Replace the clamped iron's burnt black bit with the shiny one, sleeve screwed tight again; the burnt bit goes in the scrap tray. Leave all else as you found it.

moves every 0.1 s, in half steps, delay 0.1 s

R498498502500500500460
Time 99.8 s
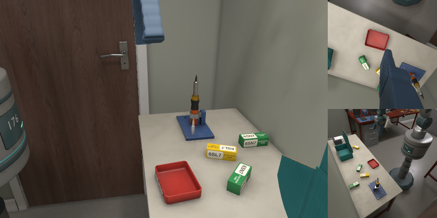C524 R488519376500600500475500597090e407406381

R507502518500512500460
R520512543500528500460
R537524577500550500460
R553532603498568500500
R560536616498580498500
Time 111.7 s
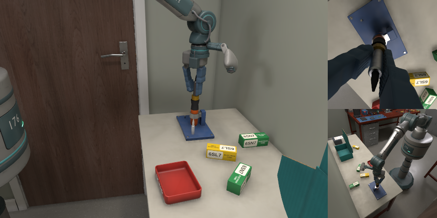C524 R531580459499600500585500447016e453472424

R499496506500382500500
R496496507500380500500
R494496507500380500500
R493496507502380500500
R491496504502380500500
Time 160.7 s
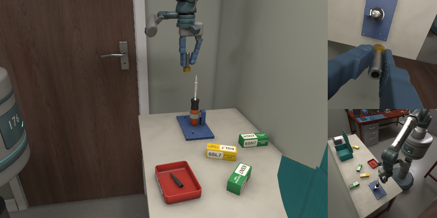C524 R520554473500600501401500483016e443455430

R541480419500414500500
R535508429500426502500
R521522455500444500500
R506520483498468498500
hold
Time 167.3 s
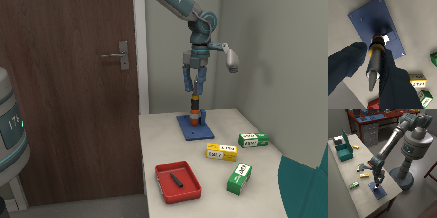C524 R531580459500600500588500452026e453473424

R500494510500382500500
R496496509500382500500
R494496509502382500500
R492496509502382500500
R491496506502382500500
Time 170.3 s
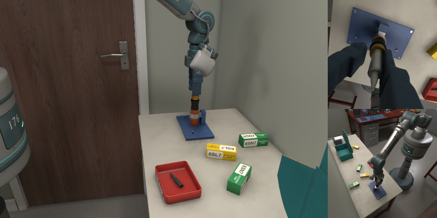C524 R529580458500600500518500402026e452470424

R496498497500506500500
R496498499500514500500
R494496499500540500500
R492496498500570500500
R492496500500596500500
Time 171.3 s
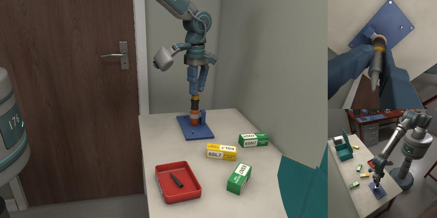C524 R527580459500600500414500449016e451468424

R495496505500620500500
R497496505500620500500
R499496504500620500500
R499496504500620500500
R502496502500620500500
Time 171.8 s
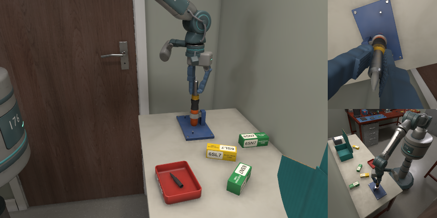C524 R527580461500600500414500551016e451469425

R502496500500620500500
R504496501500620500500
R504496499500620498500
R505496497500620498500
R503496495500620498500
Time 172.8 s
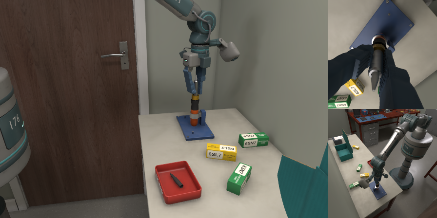C524 R531580461500600500590500544016e453474425

R498496491498620500500
R496496491498620500500
R494496491498618500500
R493496493498606500500
R493496494498586500500
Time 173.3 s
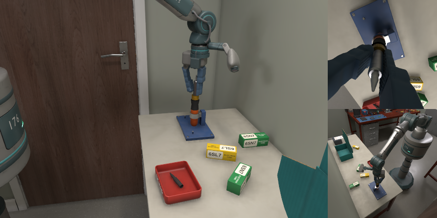C524 R531580459500600501582501443016e453473424

R495496497498550500500
R496496497498520500500
hold
hold
R498496498498490500510
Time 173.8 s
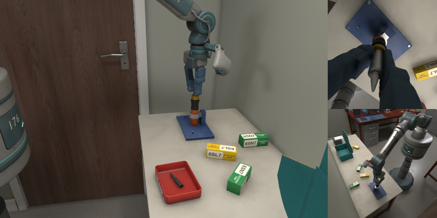C524 R530580458500600501560501420016e452471424

R500496498498476500500
R502496498498450500500
R504498501500424500500
R505498503500400500500
R503498507500388500500
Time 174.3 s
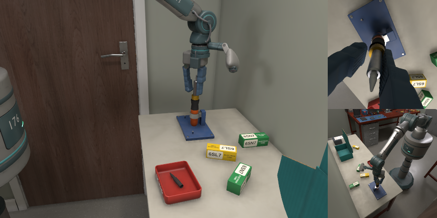C524 R531580459500600500588500452026e453473424

R500496510500382500500
R496496509500382500500
R494498509500382500500
R492498509502382500500
R491496506502382500500
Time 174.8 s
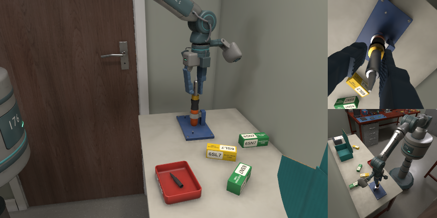C524 R531580461500600499585501552026e453475425

R489496504502382500500
R485496503500382500500
R485498501500382500500
R486496497502382500500
R487496493502382502500
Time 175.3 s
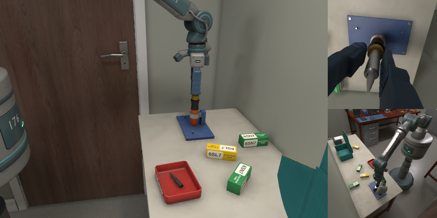C524 R529580463501600500496500600026e452473426

R487496491500382502500
R488498489500380502500
R490496490500380500500
R493496486500382500500
R495496487500382500500
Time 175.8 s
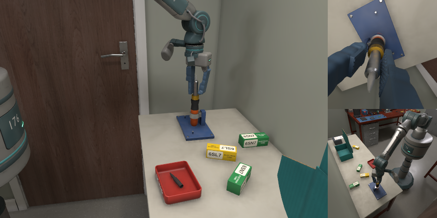C524 R526580461501600500410500544026e451469426

R495498485500382502500
R498498487500382502500
R502498488500382502500
R504498489500382500500
R506496489500382500500
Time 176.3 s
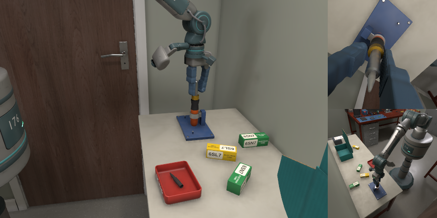C524 R527580458500600500418500443026e451468424

R506496491500382500500
R507496493500384500500
R507498497500396498500
R506496501500414498500
R502496502500448500500
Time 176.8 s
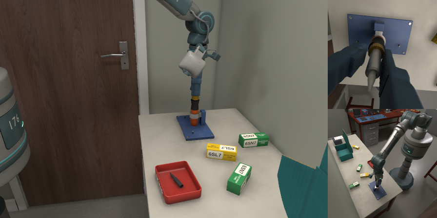C524 R529580457500600500503500400026e452470423

hold
hold
hold
R498498500500506498474
R498498500500516498500
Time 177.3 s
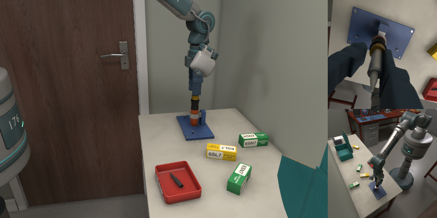C524 R529580458499600500518500402026e452471423

R494496499500542500500
R492496498500570500500
R490496500498596500500
R490496500498610500500
R489496502500618500500
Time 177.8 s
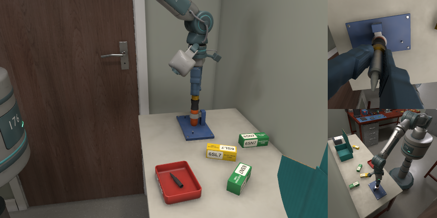C524 R528580458500600500462500407016e452469424

R491496504500620500500
R493496505500620500500
R493496505500620500500
R495496505500620500500
R497496505500620500500
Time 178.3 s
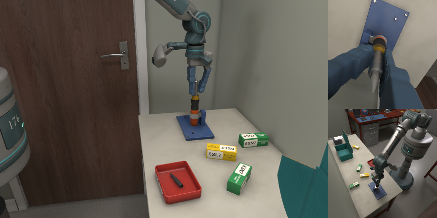C524 R527580460501600500401501489016e451468425

R499496506500620500500
R501496504500620500500
R501496504500620500500
R504496503500620500500
R504496501500620500500
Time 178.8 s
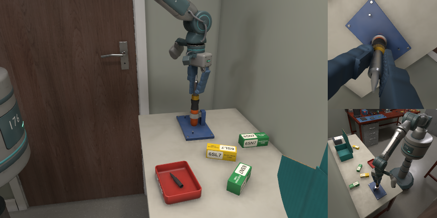C524 R528580462500600500443500582016e451471426

R504496499500620498500
R505496497500620498500
R505496497500620498500
R503496495500620498500
R504496493500620498500
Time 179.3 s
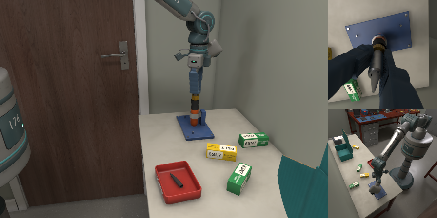C524 R530580462499600500546500589016e452473426

R502496492498620498500
R500496490498620498500
R500496490498620498500
R498496489498620500500
R496496491498620500500
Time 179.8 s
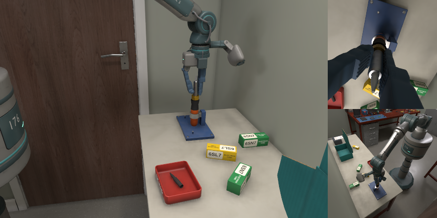C524 R531580460500600501600500502016e453474425

R494496491498616500500
R493496493498604500500
R493496493498586500500
R495496495498552500500
R496496497498520500500
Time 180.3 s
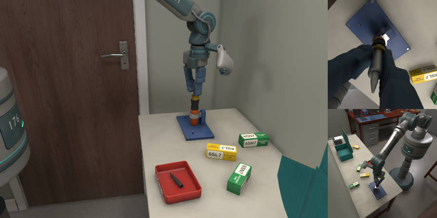C524 R530580458500600501563501422016e453472424

hold
hold
R498496498498492500510
R500496498498478500500
R502496498498450500500
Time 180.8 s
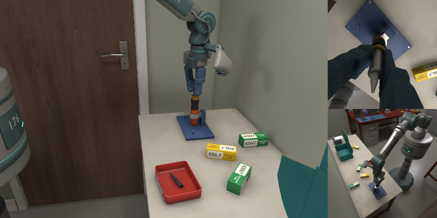C524 R530580458500600501563500423022e453472424

R504498501500422500500
R505498503500400500500
R503498507500388500500
R498498510500382500500
R496498509500382500500
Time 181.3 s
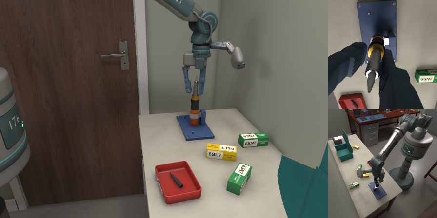C524 R532580460500600500600500491026e453475424

R494496509502382500500
R492496509502382500500
R489496506502382500500
R489496506500382500500
R487496502500382500500
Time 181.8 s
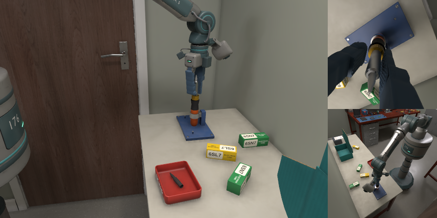C524 R530580462500600500556500583026e452475426

R486498499502382500500
R486496497502382500500
R487496495502382500500
R487496493500382502500
R488498489500382502500
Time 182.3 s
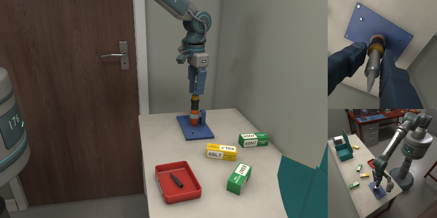C524 R528580463500600500455500589026e451471426

R490496488500382500500
R493496486500382500500
R495496487500382500500
R497498487500382502500
R499498485500382502500
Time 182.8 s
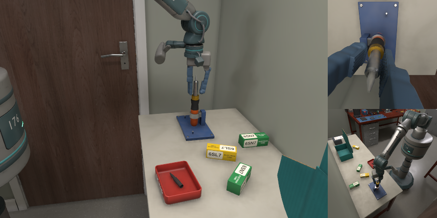C524 R526580460500600500400500504026e451468425

R501498486500380500500
R502498488500380500500
R506496491498382500500
R508496491498382500500
R507496493500384500500
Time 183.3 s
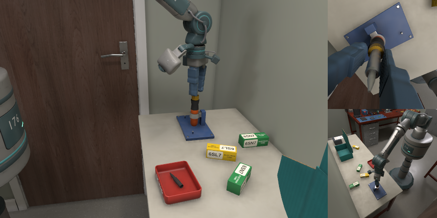C524 R528580458500600500448500414026e452468424

R507498497500396500500
R506498501500414500500
R504496503500450498500
R500496500500482498500
hold
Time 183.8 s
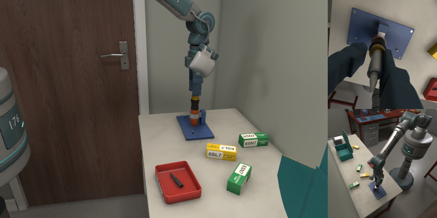C524 R529580458500600500518500402026e452471424

R496498497500500500500
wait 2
R498496500500506500474
R496496499500516500500
R494496499500542500500
R492496498500570500500
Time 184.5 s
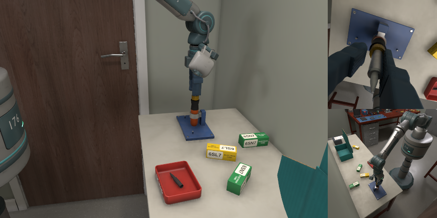C524 R529580458500600500513500401026e452471424

R490496500500596500500
R489498502500610500500
R491498504500618500500
R491498504500620500500
R493496505500620500500
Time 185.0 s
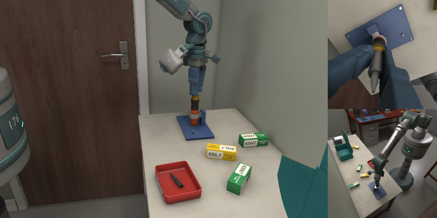C524 R528580458500600500435500424016e452469424

R495496505500620500500
R495496505500620500500
R497498505500620500500
R499498504500618500500
R499498504500618500500
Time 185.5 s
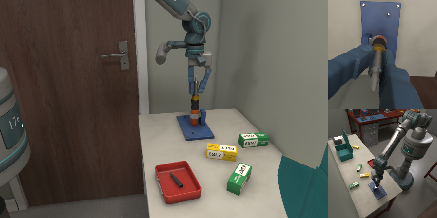C524 R527580461500600500402500522016e451469425

R502498502500620500500
R502498502500620500500
R504498501500620500500
R504498499500620500500
R505498497500620498500
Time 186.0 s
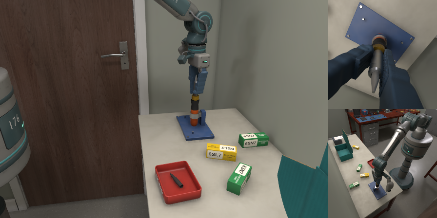C524 R529580462500600500472500596016e452472426

R505498497500620498500
R503498495500620500500
R503498495500620498500
R502498492500620498500
R500498492500620500500
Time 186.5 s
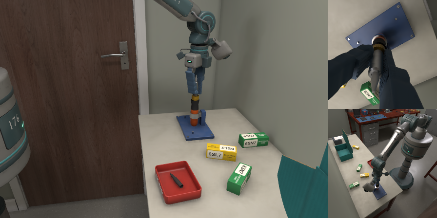C524 R531580461500600500571500570016e452474425

R498498491498620500500
R498498491498620500500
R496498491498620500500
R494498491498618500500
R493498493498606500500
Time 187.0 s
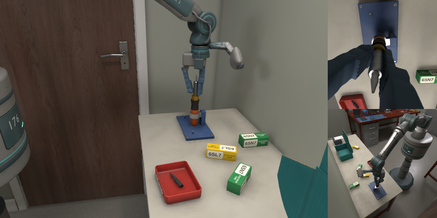C524 R531580459500600501596500470016e453473424

R493498494498586500500
R495498497498552500500
hold
hold
hold
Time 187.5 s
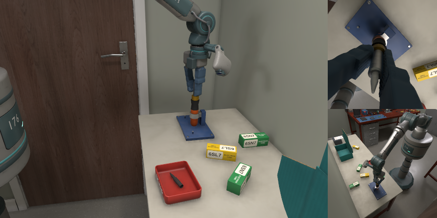C524 R530580458500600501560500420016e453472424

R498498498498490500521
R500498498498478500500
R509498496498450500500
R513498497498422500500
R512498502500398500500
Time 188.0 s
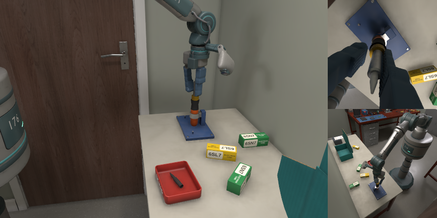C524 R531581458500600500573500432037e453473424

R506500509500386500500
R499504514500378500500
R495506515500378500500
R491506514502378500500
R489506512502378500500
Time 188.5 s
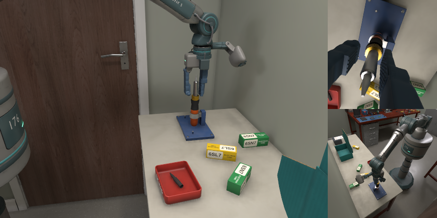C524 R533582461500600499597501525037e454478425

R485506511502378500500
R482506509502378500500
R481506504502378500500
R482506498502378500500
R481506494500378500500
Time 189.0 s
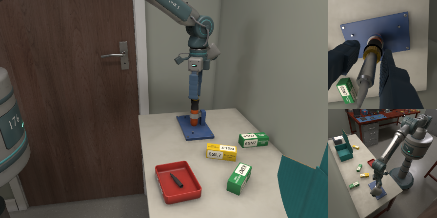C524 R530584464500600500521500598037e452477427

R483502493500380500500
R486498489500392500500
R490496488500412502500
R494496489500448502500
hold
